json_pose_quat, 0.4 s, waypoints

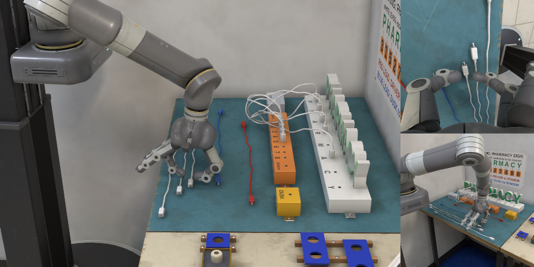R 446 -167 824, -13 1 -99, -99 8 13, 21, tips 0 -24 158, 30 125 157, 0 21 160, -30 125 157. Base. Camera 768 -1593 1660, -18 88 -44, 98 18 -3
{"arm": {"position": [0.446, -0.167, 0.824], "rotation": [0.044, 0.676, -0.733, -0.049], "gripper": 0.021, "thumb": [0.000, -0.024, 0.158], "index": [0.030, 0.125, 0.157], "middle": [0.000, 0.021, 0.160], "ring": [-0.030, 0.125, 0.157]}, "base": [0.000, 0.000, 0.000]}

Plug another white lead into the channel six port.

{"arm": {"position": [0.446, -0.167, 0.803], "rotation": [0.043, 0.677, -0.734, -0.045], "thumb": [0.000, -0.023, 0.158], "middle": [0.000, 0.022, 0.160]}}
